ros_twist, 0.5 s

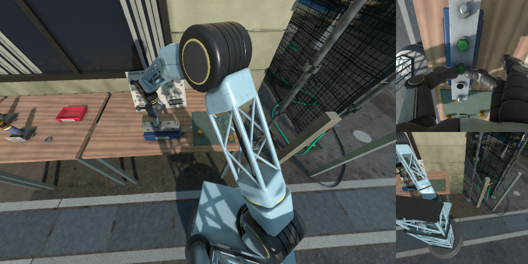R 483 587 956, 0 0 -100, 96 28 0, 11, tips 0 -19 158, 30 95 176, 0 15 160, -30 95 176. Base. Camera 10 219 1626, 56 13 -82, 23 -97 0

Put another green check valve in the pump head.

twist: {linear: {x: -0.001, y: 0.000, z: -0.025}, angular: {x: 0.00, y: 0.00, z: 0.00}}
gripper: {position: 0.000}
thumb: {thumb_x: 0.000, thumb_y: 0.032, thumb_z: -0.026}
index: {index_x: 0.000, index_y: 0.000, index_z: 0.000}
middle: {middle_x: 0.000, middle_y: -0.045, middle_z: -0.047}
ring: {ring_x: 0.000, ring_y: 0.001, ring_z: 0.000}
cmd_vel: {linear: {x: 0.000, y: 0.000}, angular: {z: 0.000}}
